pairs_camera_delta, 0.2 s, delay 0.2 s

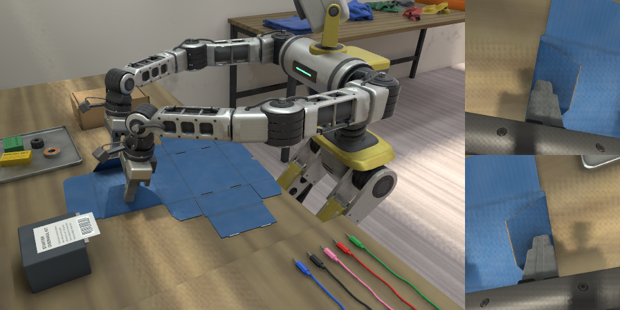R -328 4 1090, -17 94 31, -44 -35 82, 0. L -246 97 936, -28 82 51, -38 -58 72, 0. Base. Camera 607, 1 -86 -51

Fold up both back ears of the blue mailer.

R: position x=+19 y=-43 z=+69 rotation rx=+6.2 ry=+3.2 rz=-4.0 grip=+1 | L: position x=+73 y=+19 z=-35 rotation rx=-0.6 ry=+3.6 rz=-7.2 | base forward=+0 left=+0 turn_left=+0.0
